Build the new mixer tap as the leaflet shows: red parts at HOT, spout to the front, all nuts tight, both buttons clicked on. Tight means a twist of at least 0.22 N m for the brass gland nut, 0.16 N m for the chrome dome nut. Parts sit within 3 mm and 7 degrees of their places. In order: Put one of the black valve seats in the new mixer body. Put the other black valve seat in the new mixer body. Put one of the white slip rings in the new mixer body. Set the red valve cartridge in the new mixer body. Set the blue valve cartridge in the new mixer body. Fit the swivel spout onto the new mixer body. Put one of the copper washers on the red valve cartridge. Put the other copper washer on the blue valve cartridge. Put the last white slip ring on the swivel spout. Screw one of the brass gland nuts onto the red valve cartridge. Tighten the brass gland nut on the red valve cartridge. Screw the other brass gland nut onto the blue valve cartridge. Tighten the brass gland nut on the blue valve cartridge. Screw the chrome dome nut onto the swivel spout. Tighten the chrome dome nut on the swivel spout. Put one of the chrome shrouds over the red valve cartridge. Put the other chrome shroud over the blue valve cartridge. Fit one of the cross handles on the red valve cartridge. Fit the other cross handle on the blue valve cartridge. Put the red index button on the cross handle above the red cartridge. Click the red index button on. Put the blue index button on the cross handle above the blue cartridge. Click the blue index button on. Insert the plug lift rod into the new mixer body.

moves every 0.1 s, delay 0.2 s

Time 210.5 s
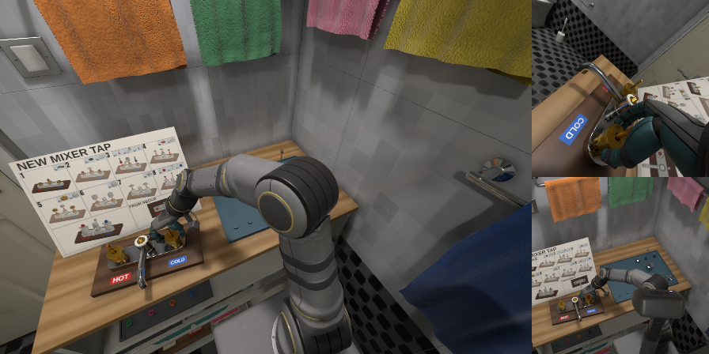C543 R434636331501600500407501462040t513512604i520565605m505566605e512553302

R502500501499455500500
hold
hold
R501500500
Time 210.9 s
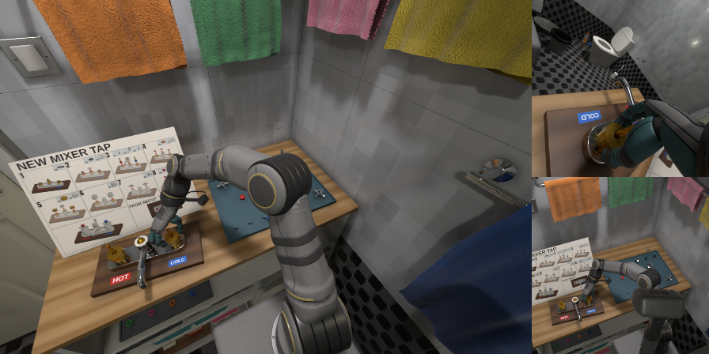C543 R434636331500600500442500419040t513513604i520565605m505566605e507561313

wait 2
R500499500500501500500t500505500i500495500m500495500
R500499500500502500500
R500499500500511500500i500495500m500495500
R501500501500524500500t500501500i500499500m500499500
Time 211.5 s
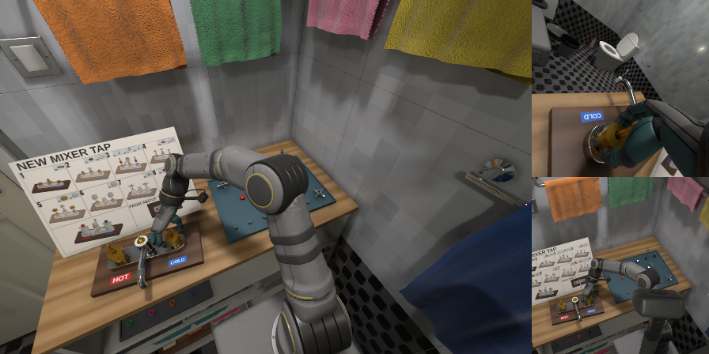C543 R434636331500600500443500418038t513514604i520564605m505565605e507561314

R501500501501541500500t501511498i499496499m500496498
R501500501500555500500t502521495i499491498m500492497
R501500500500565500500t503525493i499488497m499489496
R501500500500569500500m499490497
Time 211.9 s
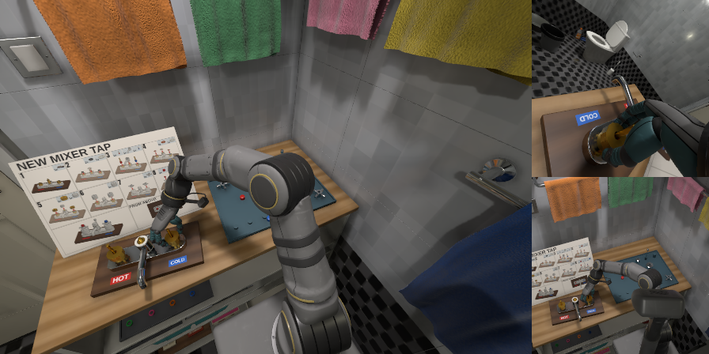C543 R434636331501600500428500431035t512515604i520562605m506562605e510558310

R501499500500565500500t504525493i498488497m499489497
R501500500501556500500m500489497
R501500500500547501500t505525493
R501500500500541500500
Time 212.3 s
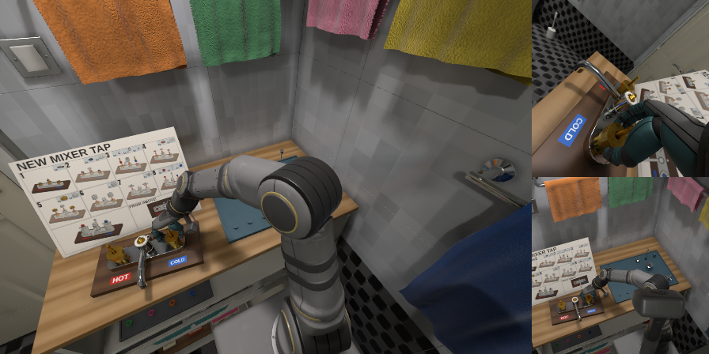C543 R434636331501600499400501504032t511517604i520561605m505561605e514549292

R500500500500538501500
R500500499500535500500e494498480
R500500499500534500500
R499500499500533500500
